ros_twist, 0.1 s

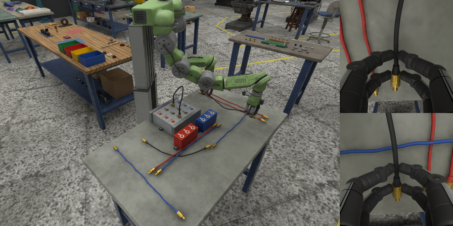R 629 -206 68, -1 2 -100, 62 78 1, 2, tips 19 -8 146, 18 10 146, -18 14 145, -18 -12 145. L 347 11 64, 1 -2 -100, -61 -79 1, 3, tips 18 8 146, 18 -10 147, -18 -14 145, -18 13 145. Base. Camera 284 -1291 852, -13 79 -60, 99 16 -1

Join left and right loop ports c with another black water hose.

right_twist: {linear: {x: 0.054, y: 0.041, z: 0.181}, angular: {x: 0.22, y: 0.07, z: -0.14}}
right_gripper: {position: 0.000}
right_thumb: {thumb_x: 0.000, thumb_y: 0.000, thumb_z: 0.000}
right_index: {index_x: 0.000, index_y: 0.000, index_z: 0.000}
right_middle: {middle_x: 0.000, middle_y: 0.000, middle_z: 0.000}
right_ring: {ring_x: 0.000, ring_y: 0.000, ring_z: 0.000}
left_twist: {linear: {x: 0.152, y: 0.075, z: 0.154}, angular: {x: -0.03, y: -0.18, z: -0.15}}
left_gripper: {position: 0.000}
left_thumb: {thumb_x: 0.000, thumb_y: 0.000, thumb_z: 0.000}
left_index: {index_x: 0.000, index_y: 0.000, index_z: 0.000}
left_middle: {middle_x: 0.000, middle_y: 0.000, middle_z: 0.000}
left_ring: {ring_x: 0.000, ring_y: 0.000, ring_z: 0.000}
cmd_vel: {linear: {x: 0.000, y: 0.000}, angular: {z: 0.00}}
